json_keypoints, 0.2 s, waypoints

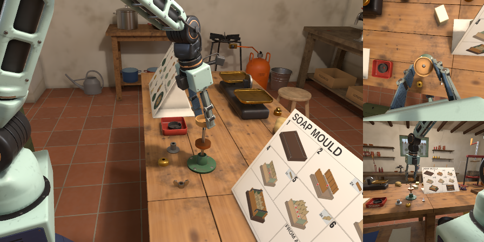R 552 106 185, 30 3 -95, 11 -99 0, 55. Camera 180 -560 577, 36 80 -47, 92 -39 3
{"arm": {"points": [516.5, 102.2, 299.5, 547.9, 143.6, 185.0, 555.9, 69.1, 184.8]}}

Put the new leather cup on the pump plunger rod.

{"arm": {"points": [517.0, 102.2, 295.0, 548.9, 139.1, 180.5, 555.9, 73.7, 180.3]}}
